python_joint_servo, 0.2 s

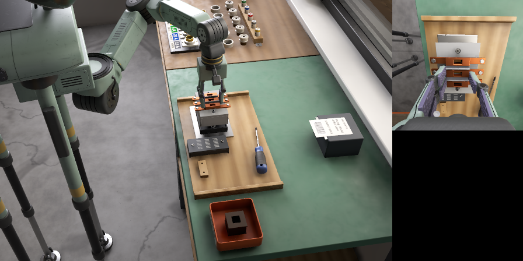R joints -56 108 67 124 62 98 25, 575 -67 115, 0 0 -100, 99 -15 0, 47. Torso joints 602. Base. Camera 219 -1094 1012, 20 69 -69, 96 -30 -1
arm.servo_j([-0.976, 1.877, 1.165, 2.156, 1.090, 1.717, 0.440])
arm.gripper.move(0.047)
torso.move(0.602)
base.move(0.000, 0.000, 0.000)

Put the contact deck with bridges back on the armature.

arm.servo_j([-0.978, 1.872, 1.173, 2.165, 1.098, 1.711, 0.437])
arm.gripper.move(0.038)
